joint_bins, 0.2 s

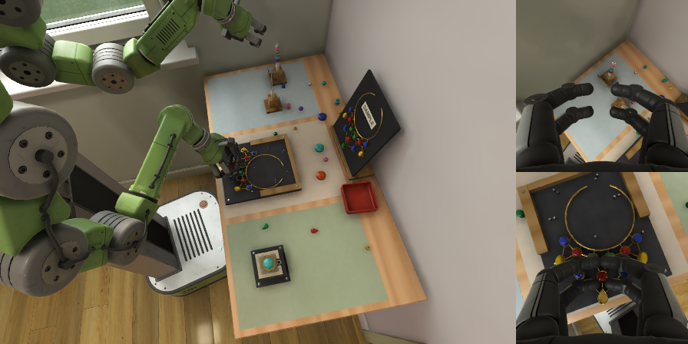R joints -49 -40 49 88 115 112 -48, 352 -62 34, 40 -25 -88, -53 -85 0, 0, tips 18 -8 130, 18 5 130, -18 11 131, -18 -12 131. L joints -11 -27 78 73 115 120 -93, 543 210 250, 47 33 -82, 57 -82 0, 22, tips 18 19 130, 18 -19 131, -18 -19 131, -18 19 131. Torso joints 760. Base. Camera 314 -494 804, 11 44 -89, 91 -40 -8

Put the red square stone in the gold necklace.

128 129 125 127 130 125 132 0 128 128 128 128 128 128 128 128 128 128 128 128 128 128 128 128 128 128 128 44 128 128 128 128 128 128 128 128 128 128 128 128 128 128 128 128
